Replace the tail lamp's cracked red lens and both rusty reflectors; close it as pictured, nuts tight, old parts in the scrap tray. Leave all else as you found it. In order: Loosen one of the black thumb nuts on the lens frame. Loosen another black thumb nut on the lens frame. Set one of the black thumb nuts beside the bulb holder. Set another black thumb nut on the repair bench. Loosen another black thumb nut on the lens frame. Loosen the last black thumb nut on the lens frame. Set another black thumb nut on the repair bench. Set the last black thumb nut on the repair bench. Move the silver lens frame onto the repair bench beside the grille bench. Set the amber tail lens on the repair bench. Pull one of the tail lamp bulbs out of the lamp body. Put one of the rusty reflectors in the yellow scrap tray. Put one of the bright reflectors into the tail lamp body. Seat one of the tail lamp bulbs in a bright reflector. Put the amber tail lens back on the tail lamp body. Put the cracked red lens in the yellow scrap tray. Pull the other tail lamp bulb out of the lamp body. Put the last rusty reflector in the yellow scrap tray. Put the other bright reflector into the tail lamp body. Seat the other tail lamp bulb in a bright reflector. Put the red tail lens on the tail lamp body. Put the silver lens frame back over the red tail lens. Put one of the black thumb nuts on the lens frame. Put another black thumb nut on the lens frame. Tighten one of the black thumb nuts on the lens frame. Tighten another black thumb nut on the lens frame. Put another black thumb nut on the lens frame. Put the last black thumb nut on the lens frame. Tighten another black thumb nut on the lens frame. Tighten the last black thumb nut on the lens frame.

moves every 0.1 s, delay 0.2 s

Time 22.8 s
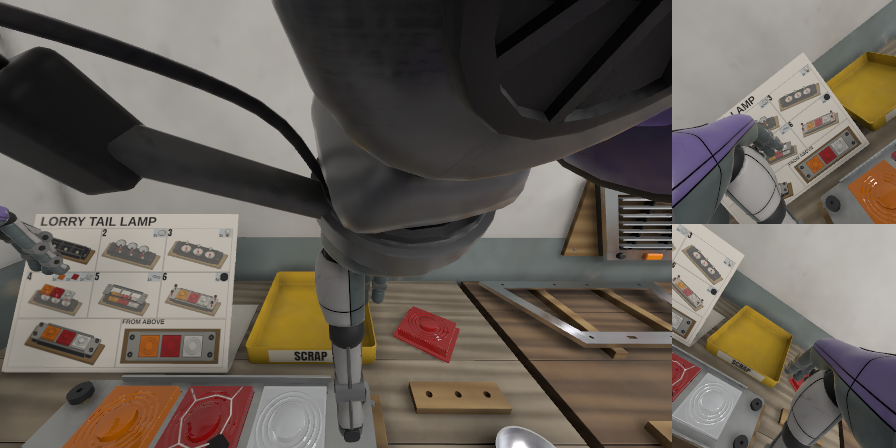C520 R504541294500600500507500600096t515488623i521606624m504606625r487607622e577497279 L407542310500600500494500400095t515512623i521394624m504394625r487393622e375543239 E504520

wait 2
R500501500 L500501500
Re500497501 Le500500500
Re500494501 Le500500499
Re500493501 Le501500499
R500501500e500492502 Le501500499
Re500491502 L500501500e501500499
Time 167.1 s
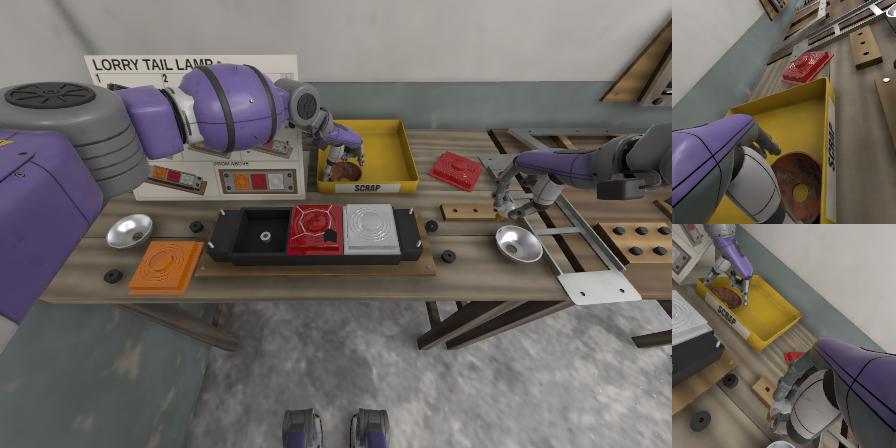C555 R575584320500600500476500597014t514532624i523559624m506563624r490543556e627532237 L505606370500600500417500444068t515512623i515399625m506457574r490460566e436542305 E500554

Rt505530487m499483491 L490461485500495500500e478468495
L480479469499490500500e463472487
L471493459499486500500e457476482
L465499458499485500500
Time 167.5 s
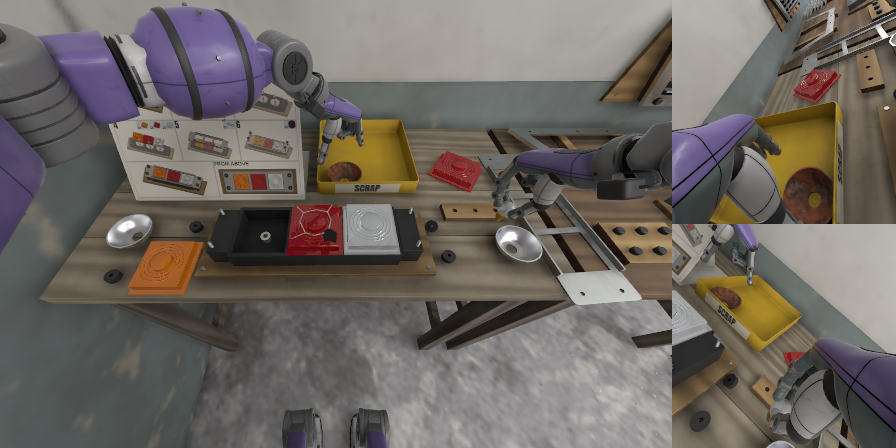C555 R575584320500600500476500597014t515532624i523559624m506563624r490543556e627532237 L502589365500600501420500440068t515512623i515399625m506457574r490460566e429531304 E500554

L461500466499485500500
L454501475499484500500
L449501483499485500500e461498470
L447501487499485500500e465499469
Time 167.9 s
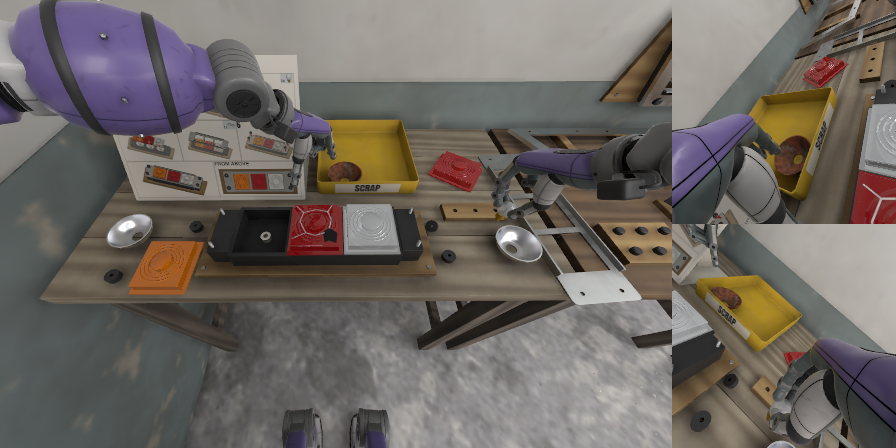C555 R575584320500600500476500597014t515532624i523559624m506563624r490543556e627532237 L487588349500600501436501423068t515512623i515399625m506457574r490460566e410523295 E500554

L447500488499485501500e468502468
L447501488499485501500e470504466
L447501488500485500500e470505462
L447500488500485500500e474505462
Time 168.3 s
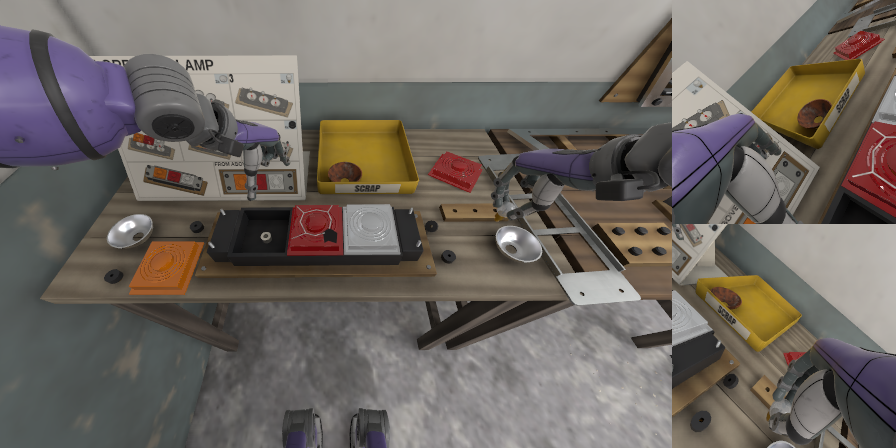C555 R575584320500600499476500597014t515532624i523559624m506563624r490543556e627532237 L464589343500600500455500411068t515512623i515399625m506457574r490460566e394523281 E500554

L447501487499485501500e477506461
L447499488500485501500
L447499489500486501500
L447501488499486500500
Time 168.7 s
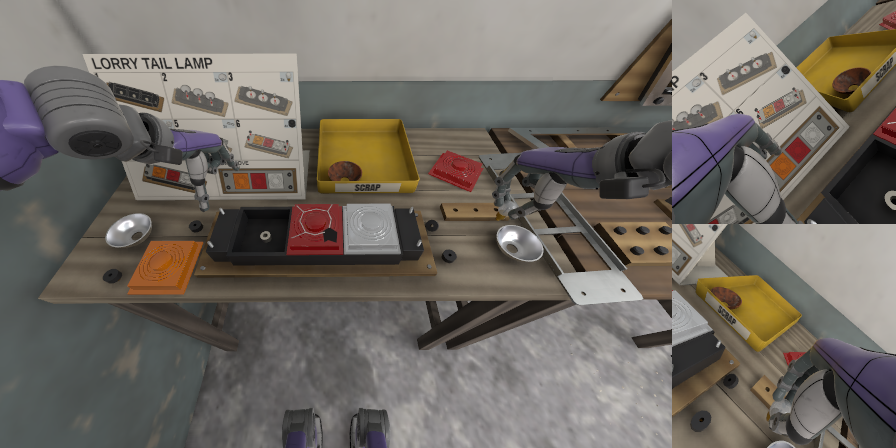C555 R575583320500600500476500597014t515532624i523559624m506563624r490543556e627533237 L441588337500600500477501403068t515512623i515399625m506457574r490460566e383526264 E500554

L447500488499485500500
L447500488500485501500
L448500488500485501500
L447500488500485500500
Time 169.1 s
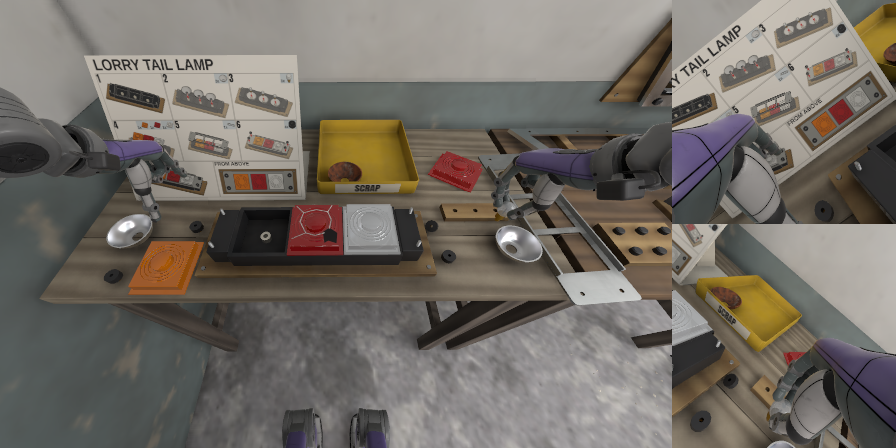C555 R575584320500600500476500597014t515532624i523559624m506563624r490543556e627532237 L418589332501600500498500400068t515512623i515399625m506457574r490460566e376530246 E500554

L450504489500486500500
L455511490500487501500
L466519492499490501500
L483525496
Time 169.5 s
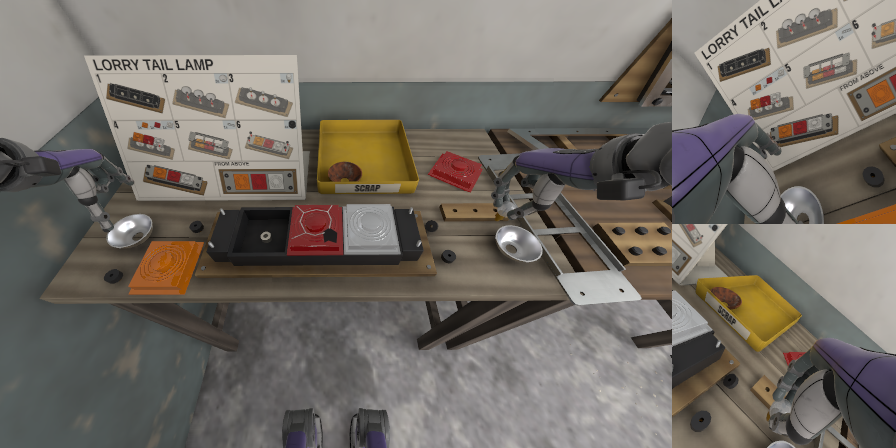C555 R575584320500600500476500597014t515532624i523559624m506563624r490543556e627532237 L396590327501600501520500402068t515512623i515399625m506457574r490460566e375534233 E500554

L497521500500499500500
hold
L501502500
hold
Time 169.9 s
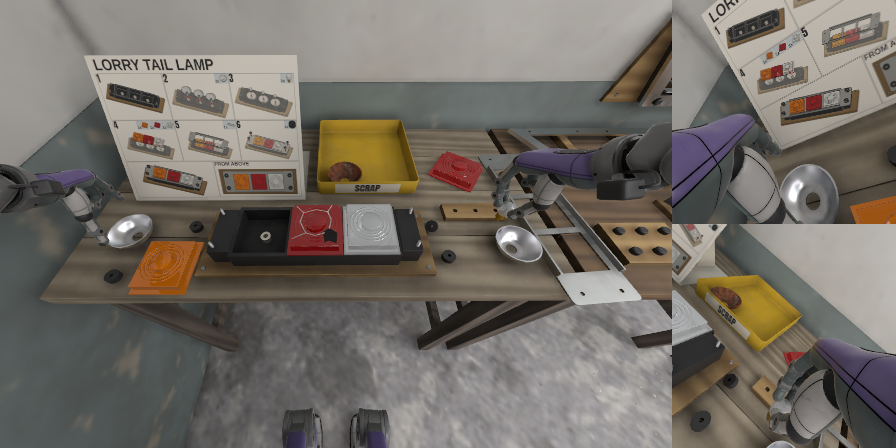C555 R575584320500600500476500597014t515532624i523559624m506563624r490543556e627532237 L389599325500600500527499404068t515512623i515399625m506457574r490460566e375534230 E500554

hold
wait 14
L499510500
L499519500
L499522500
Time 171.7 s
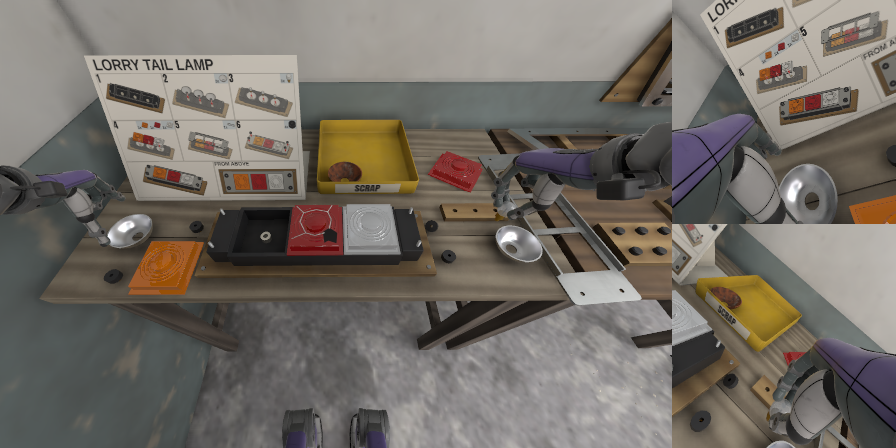C555 R575584320500600500476500597014t515532624i523559624m506563624r490543556e627532237 L389599325500600500527500404068t515512623i515399625m506457574r490460566e375534230 E500554

L499519500
L500518500
L501515500
L500510500
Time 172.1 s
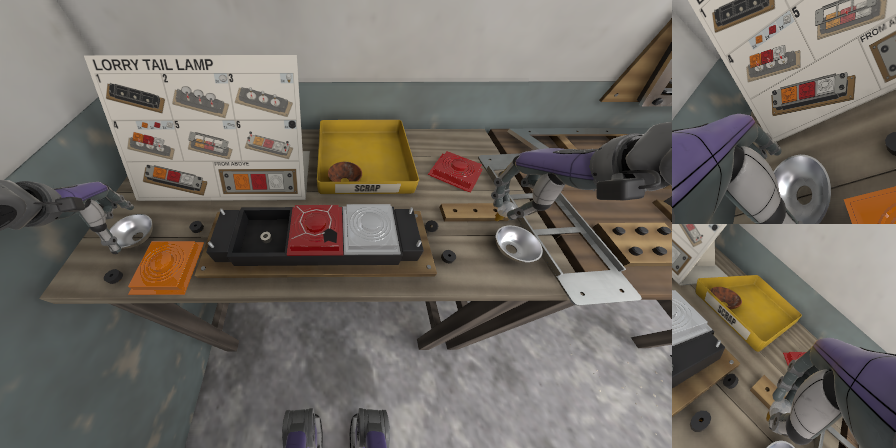C555 R575584320500600500476500597014t515532624i523559624m506563624r490543556e627532237 L389606325500600500526500404068t515512623i515399625m506457574r490460566e375535233 E500554

hold
hold
hold
hold
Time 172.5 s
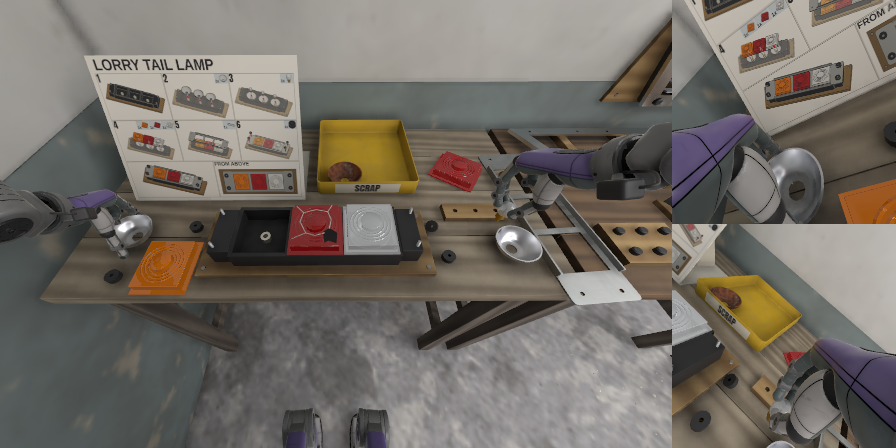C555 R575584320500600500476500597014t515532624i523559624m506563624r490543556e627532237 L389611325500600500526500404068t515512623i515399625m506457574r490460566e375535234 E500554

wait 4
Lt500494501i500501500
Lt500488501i500507500
Lt500485501i500510500
Lt500494500
Lt500498501i500499501
Lt500493501i500504502m500500498r500500498
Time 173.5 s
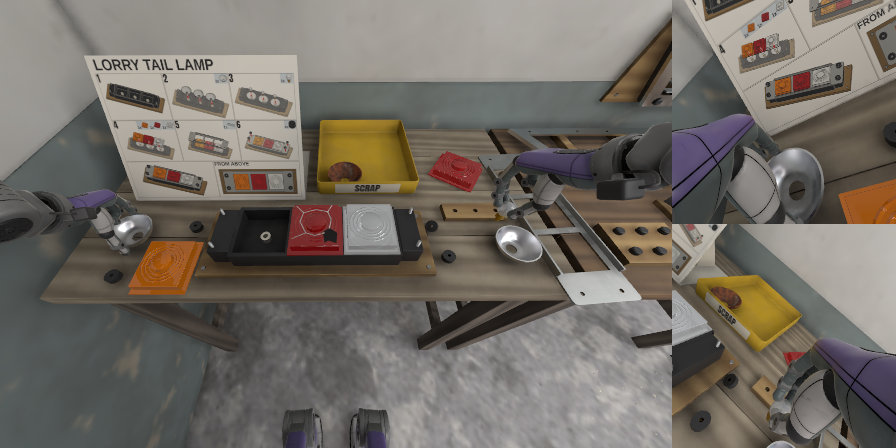C555 R575584320500600500476500597014t515532624i523559624m506563624r490543556e627532237 L389611325500600500526500404055t515502624i515406626m506457574r490460566e375535234 E500554

Lt500486502i500511502m500500497r500500497
Li501515501m500500497
Lt501486501m500500497r500500497
Lm500500497r500500497
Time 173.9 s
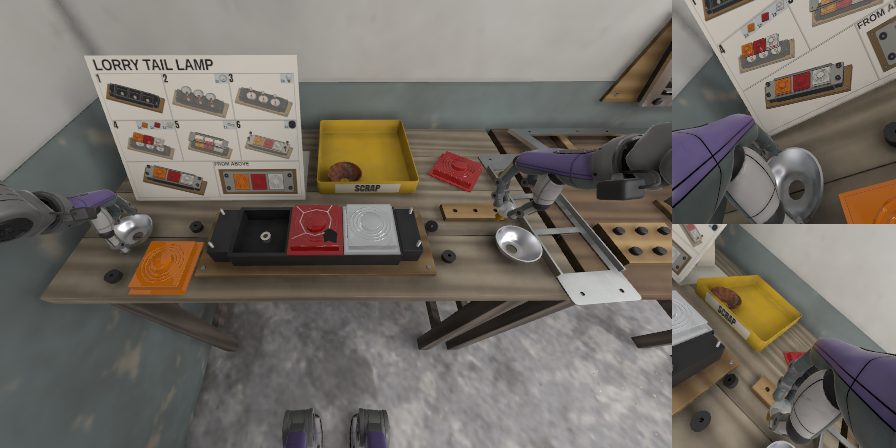C555 R575584320500600500476500597014t515532624i523559624m506563624r490543556e627532237 L389611325500600500526500404054t515501625i515405626m506457573r490460564e375535234 E500554

Lt501485501m500500497
Lm500500497r500500497
hold
Lt500486501m500500497r500499497
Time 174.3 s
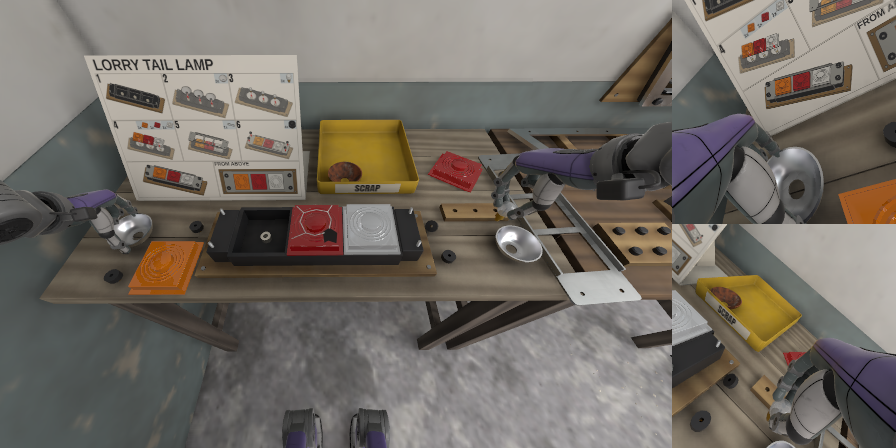C555 R575584320500600500476500597014t515532624i523559624m506563624r490543556e627532237 L389611325500600500526500404053t515500625i515406626m506457569r490460561e375535234 E500554

hold
L500497500m500500497r500499498
L500492500
L500483500
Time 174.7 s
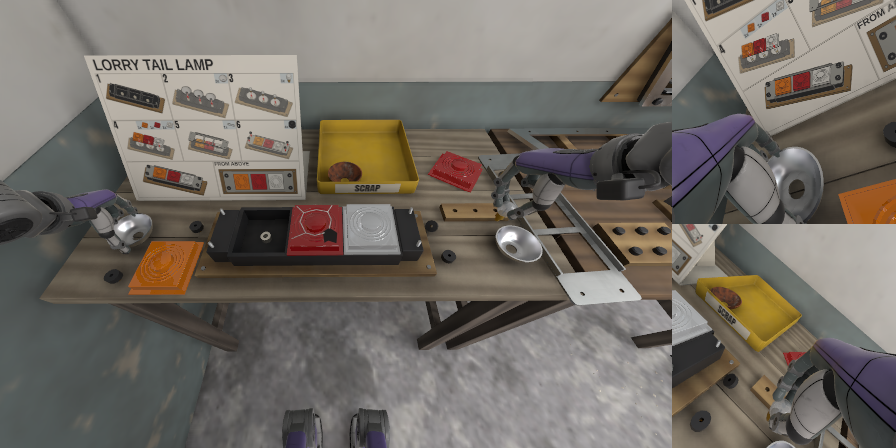C555 R575584320500600500476500597014t515532624i523559624m506563624r490543556e627532237 L389611325500600500526500404053t515500625i515406626m506456565r490459558e375535234 E500554

L500476500t501486501m500499499r500499499
L500476500
L500479500
L500487500
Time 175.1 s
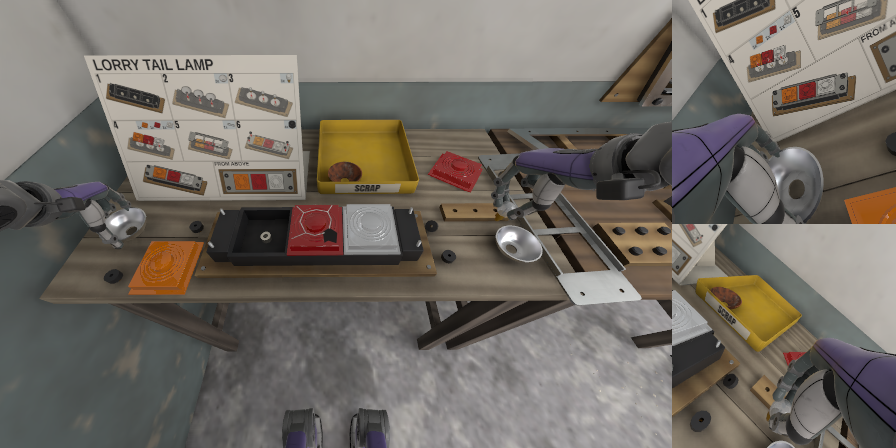C555 R575584320500600500476500597014t515532624i523559624m506563624r490543556e627532237 L389606325500600500527500404053t515500625i516406626m506456564r490459557e375534232 E500554

L500495500
hold
hold
L500486500
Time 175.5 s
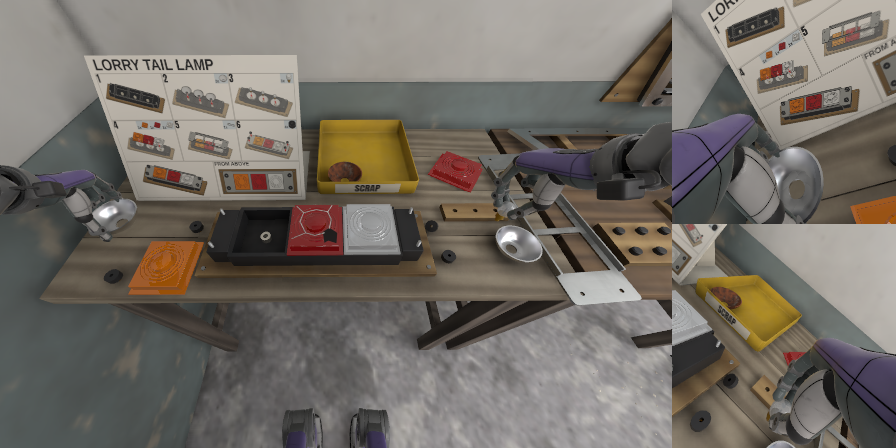C555 R575584320500600500476500597014t515532624i523559624m506563624r490543556e627532237 L389599325500600500526500404054t515500625i516406626m506456563r490458556e375534230 E500554

L502473500
L511467499500498500500
L522470499500495500500
L536481498500493500500
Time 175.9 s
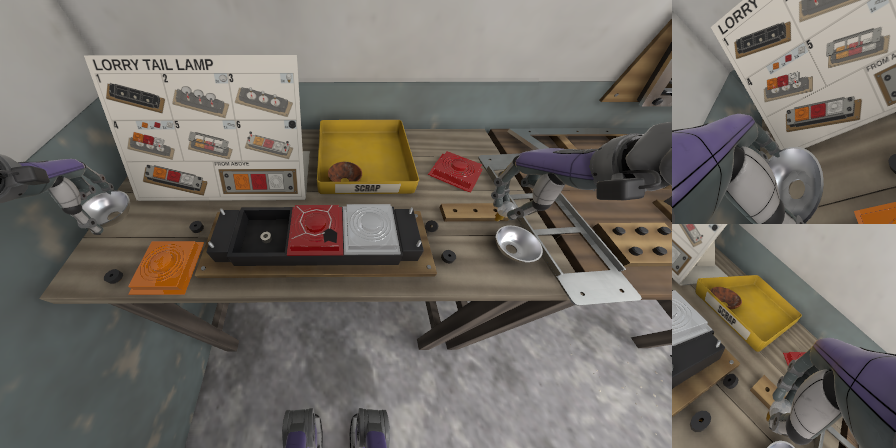C555 R575584320500600500476500597014t515532624i523559624m506563624r490543556e627532237 L389591325500600500527500404054t515500625i516406626m506456563r490458556e375534229 E500554

L546494498500491500500
L551500498500491500500
L551501497499490500500
L549500497499490500500e508492544
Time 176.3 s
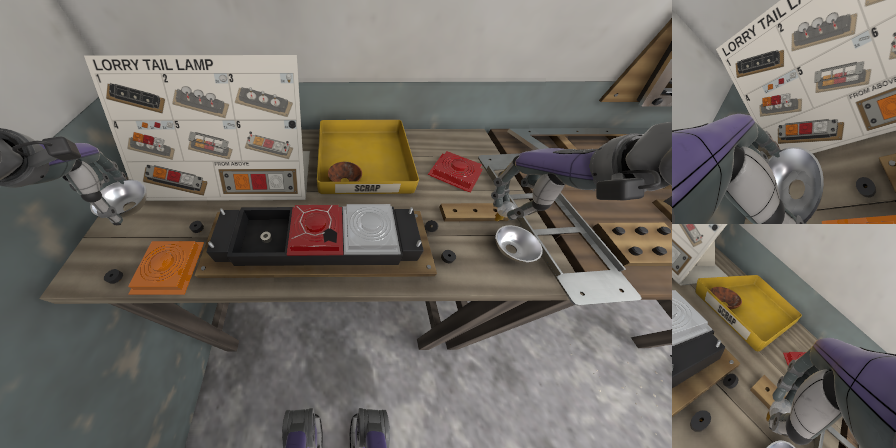C555 R575584320500600500476500597014t515532624i523559624m506563624r490543556e627532237 L406584324500600501538500408054t515500625i516406626m506456563r490458556e375532235 E500554

L551500497500490500500e514489551
L551500497500490500500e519489554
L550500497499491500500e526491556
L551500497499491500500e532492557
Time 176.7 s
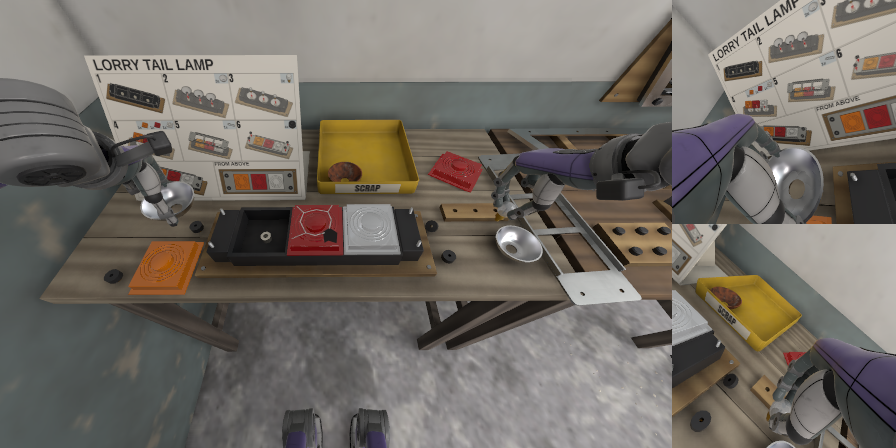C555 R575584320500600499476501597014t515532624i523559624m506563624r490543556e627532237 L428584323500600501551501414054t515500625i516406626m506456563r490458556e379529254 E500554

L550501497499490500500e537494555
Rt505530487i498487494 L549501497500490500500e542497551
L546503497500491500500e546495545
L534512497500494499500e535495530
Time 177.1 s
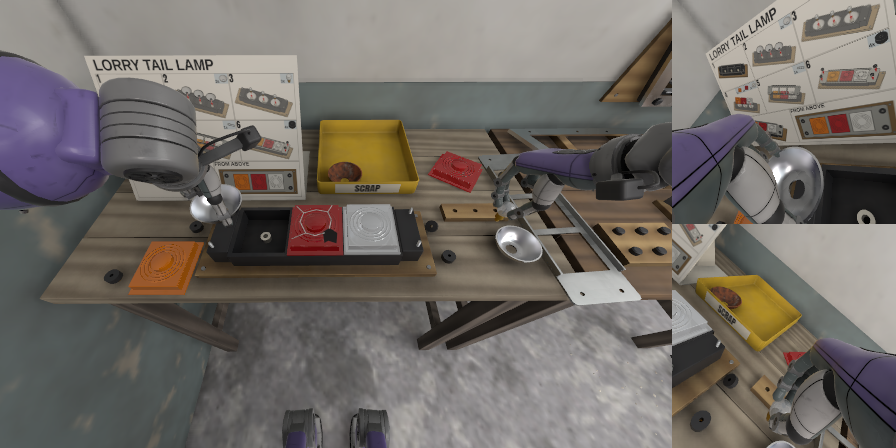C555 R575584320500600499476501597014t515532624i523559624m506563624r490543556e627532237 L450585322500600500563500423054t515500625i516406626m506456563r490458556e392526278 E500554

L521520499499496499500e525502519
L508522500
L502520499500500500500t502487501i500513502r500499500
L500511500
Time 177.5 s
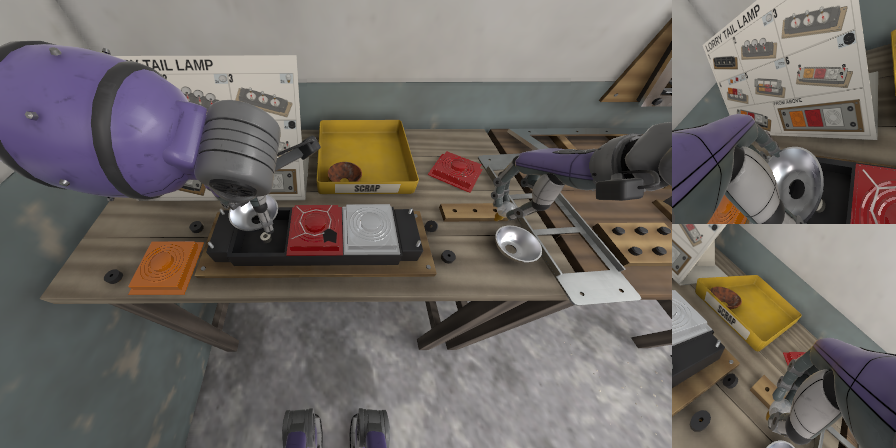C555 R575584320500600499476501597014t516532624i523559624m506563624r490543556e627532237 L463591321500600500570500428054t515500625i516406626m506456563r490458556e408525293 E500554

hold
hold
hold
L499506500
L498511500
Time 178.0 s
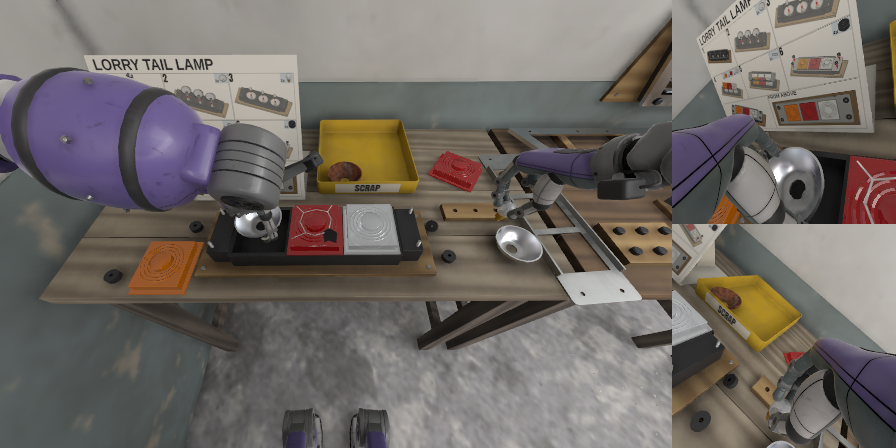C555 R575584320500600500476500597014t516532624i523559624m506563624r490543556e627532237 L463595321500600500570500428054t516501625i515406627m506456563r490457556e409528294 E500554

L499515500t499487501
L500517500
L500516500
L500514499e504504502
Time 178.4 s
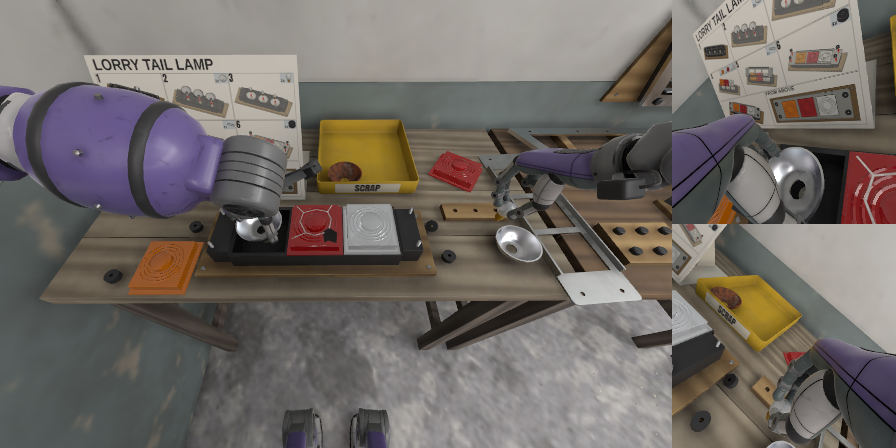C555 R575584320500600500476500597014t516532624i523559624m506563624r490543556e627532237 L463599321500600500570500428054t516501625i515406627m506456563r490457556e409531294 E500554

L500513500e504503502
L500510500e502505501
L500506500
Rt503530487i498487495
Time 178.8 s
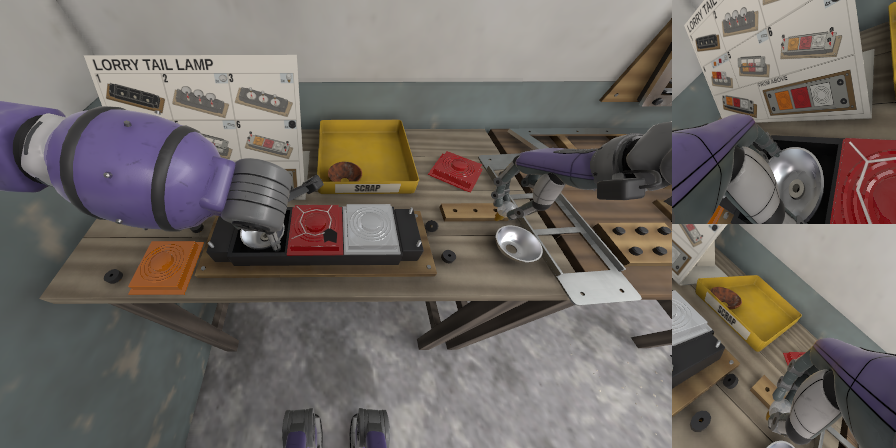C555 R575584320500600500476500597014t516532624i523559624m506563624r490543556e627532237 L463605321500600500570500428054t516501625i515406627m506456563r490457556e410533295 E500554

hold
hold
Lt500493501i500507501
Lt501500500i501500500
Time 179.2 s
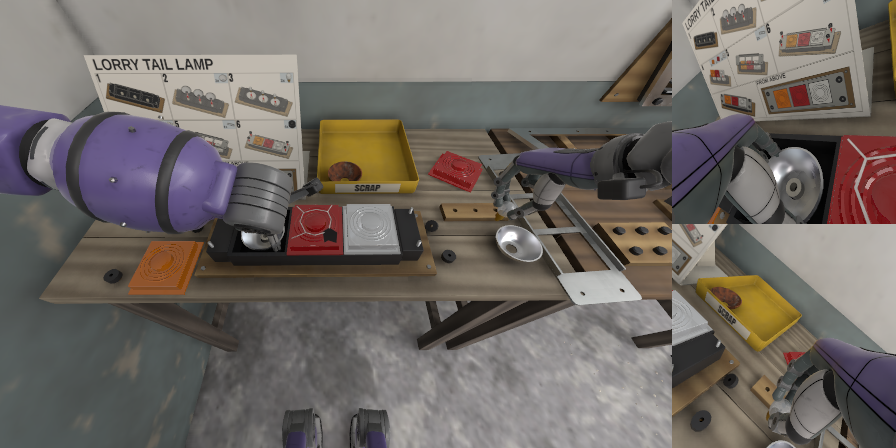C554 R575584320500600500476500597014t516532624i524559624m506563624r490543556e627532237 L463606321500600500570500428054t515501625i515406627m506456563r490457556e410534295 E500554

Lt500501500i500499500
Lt500501500i500499500
L500500500t500502500i500499500
Lt500502500i500498500
Lt500502500
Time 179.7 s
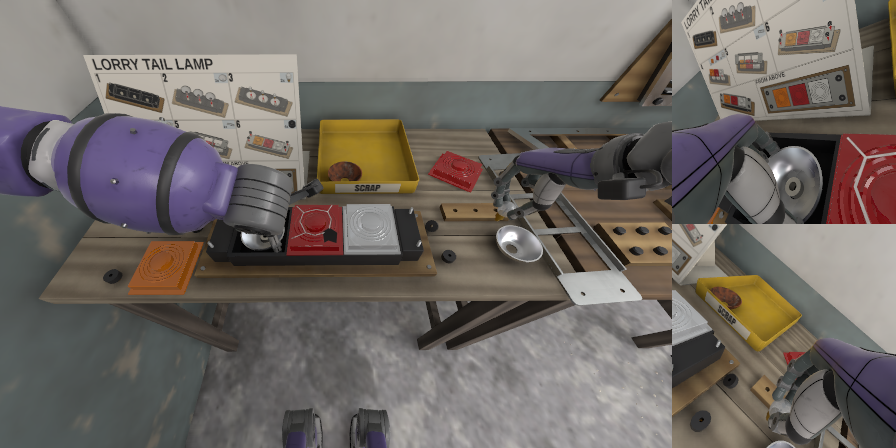C555 R575584320500600500476500597014t516532624i524559624m506563624r490543556e627532237 L463607321500600500570500428060t515504625i515402626m506456563r490457556e410534295 E500554

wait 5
L500499500
hold
L500498500
L500496500
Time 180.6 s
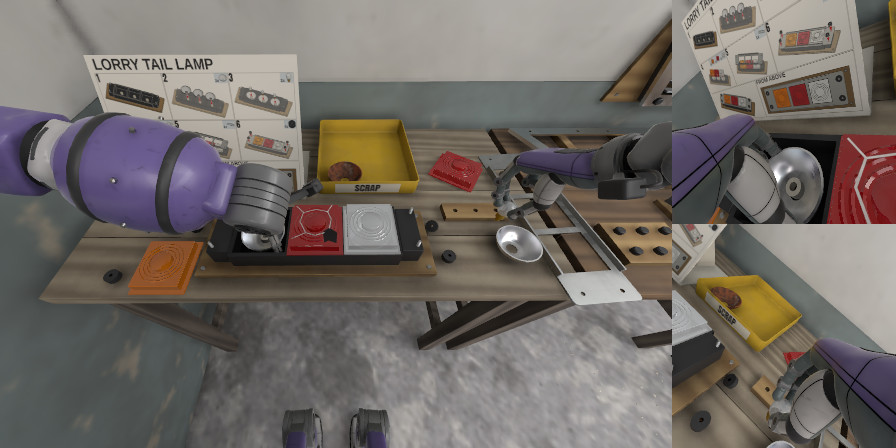C555 R575584320500600500476500597014t516532624i524559624m506563624r490543556e627532237 L463606321500600500570500428061t515505624i515402626m506456563r490457556e410534295 E500554

L500491500t500501500m500500502r500501502
L500484500t500502500i500498500m500501506r500501505
L500476500t500502500i500497499m500502507r500503506
Rt502530488 L500469500t500502500i500497499m500501507r500502507
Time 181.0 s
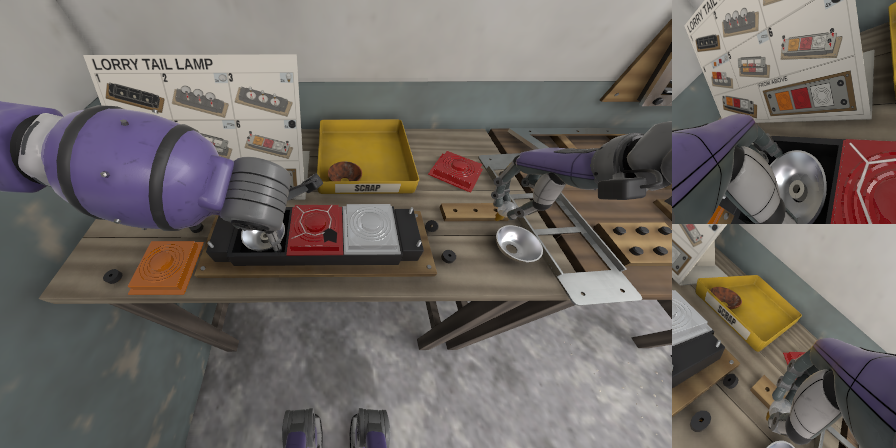C555 R575584320500600500476500597014t516532624i524559624m506563624r490543556e627532237 L463603321500600500569500428062t515506624i515402626m506456564r490457557e410533295 E500554

L500471499m500500505e497482497
L500477500m500499504r500500503e500481498
L500485501i500499500r500500502e502484499
L500493500
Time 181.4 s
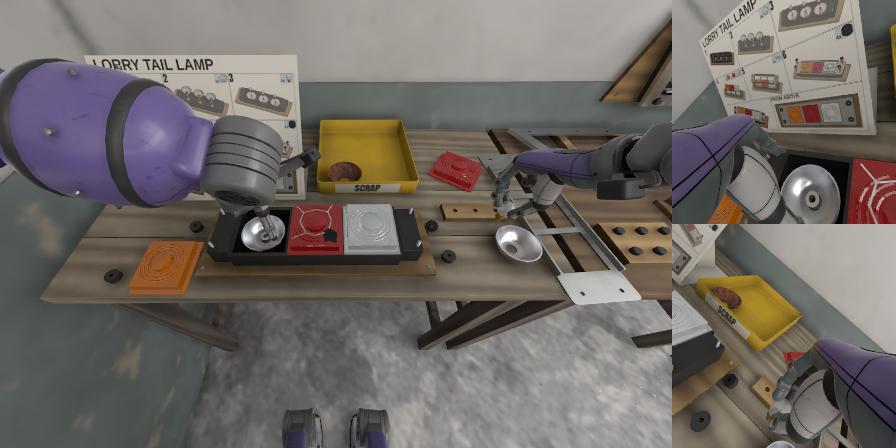C555 R575584320500600500476500597014t515532624i524559624m506563624r490543556e627532237 L463592321500600500570500428065t515508624i515399625m506457572r490460564e408527293 E500554

hold
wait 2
Li501500500m500500501
Lt500501500i503499500m499499512
Lt500502500i506497500m498487534
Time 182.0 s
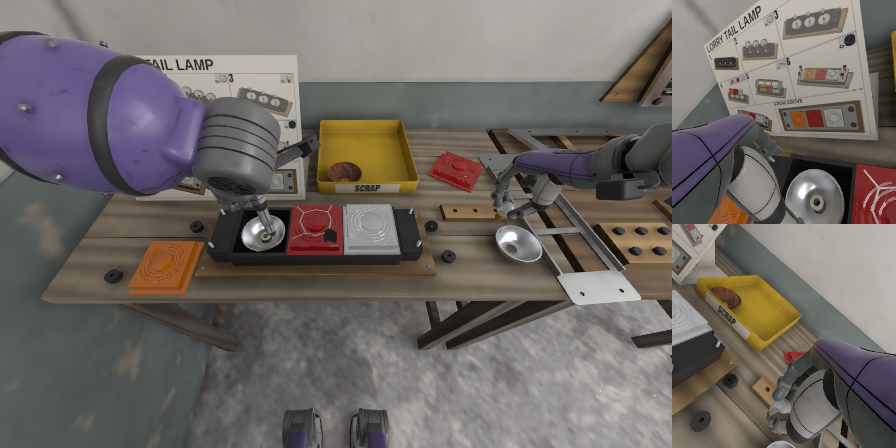C555 R575584320500600500476500597014t515532624i524559624m506563624r490543556e627532237 L463589321500600500570500428066t515508624i515398625m506456574r490460566e408523293 E500554

Lt500503499i507495499m499457547
Lt500503499i506496499m501443537
Lm502453516
Lm502474502
